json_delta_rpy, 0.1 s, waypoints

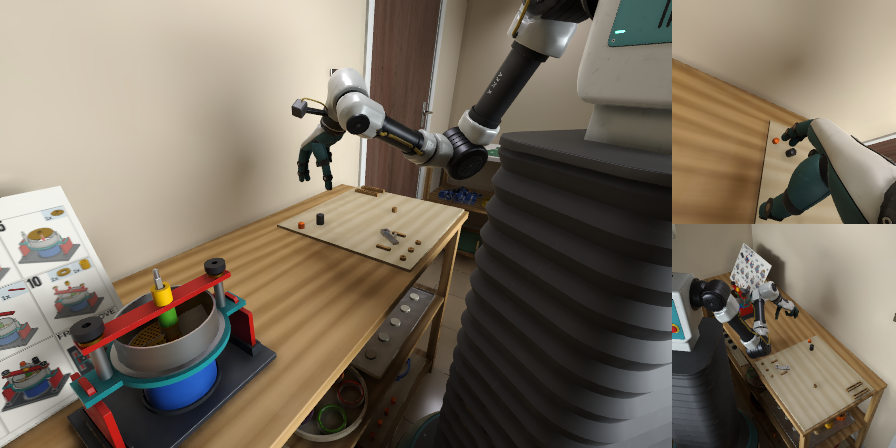R 375 -420 200, -2 5 -100, 34 -94 -5, 88, tips 15 -5 124, 24 98 126, 6 98 126, -10 40 66, -22 39 60. Base. Camera 552 308 425, -27 -87 -41, -96 29 2

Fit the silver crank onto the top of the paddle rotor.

{"arm": {"position": {"x": -41.5, "y": -3.5, "z": -23.4}, "rotation": {"roll": 0.1, "pitch": 0.0, "yaw": -3.8}, "thumb": {"thumb_x": 0.0, "thumb_y": 0.4, "thumb_z": -0.1}, "index": {"index_x": 0.2, "index_y": -0.2, "index_z": -0.1}, "middle": {"middle_x": -0.1, "middle_y": -0.3, "middle_z": -0.1}, "ring": {"ring_x": 0.0, "ring_y": -0.1, "ring_z": -0.1}, "little": {"little_x": 0.1, "little_y": 0.4, "little_z": -1.3}}, "base": {"forward": -0.2, "left": -0.2, "turn_left": 0.0}}
